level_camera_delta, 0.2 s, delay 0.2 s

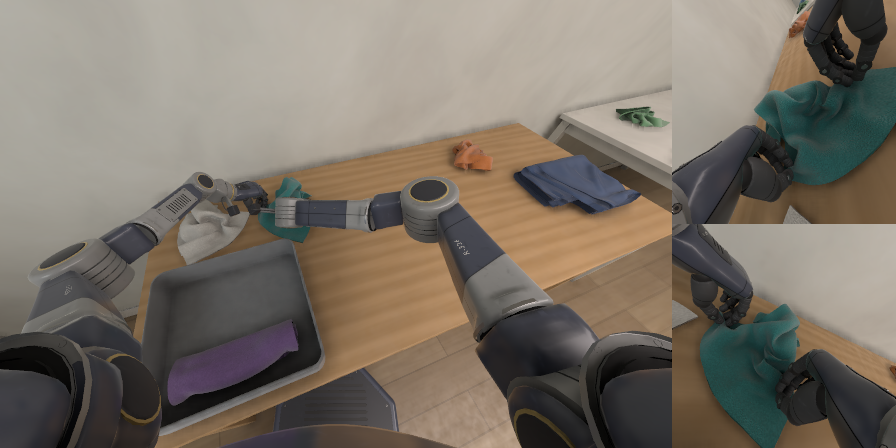R -124 594 471, -5 100 6, 8 -6 100, 0, tips 15 43 122, 21 56 124, 4 57 124, -13 56 122, -28 58 110. L -277 609 557, 3 99 17, -71 14 -70, 0, tips 16 -42 122, 21 -57 125, 4 -57 124, -13 -52 121, -27 -55 109. Base. Head 0 52. Camera 1426, 0 79 62, 100 0 0

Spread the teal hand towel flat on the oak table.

R500501494500502500522t500484503i500510501m500509501r500510500l500510500 L500501500500500500500t501491497i500509497m500502499r500500500l500500500 B500500500 E501500
